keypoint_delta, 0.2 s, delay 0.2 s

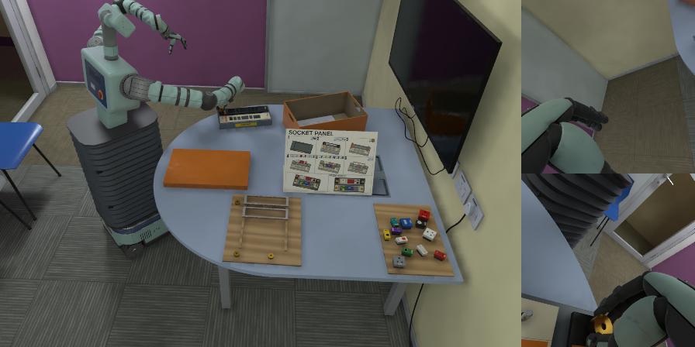R -204 1358 1981, 0 100 -1, -93 1 37, 16, tips 12 22 104, 20 50 106, 5 52 105. L -443 1087 2161, 0 100 0, -77 0 -63, 81, tips 13 10 103, 18 -89 104, 3 -89 105. Base. Camera 1419, 1 68 73, 100 -2 0

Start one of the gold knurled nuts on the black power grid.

R499501501477500495526499506t503519494i498490497m500492497 L500500500 B500500500
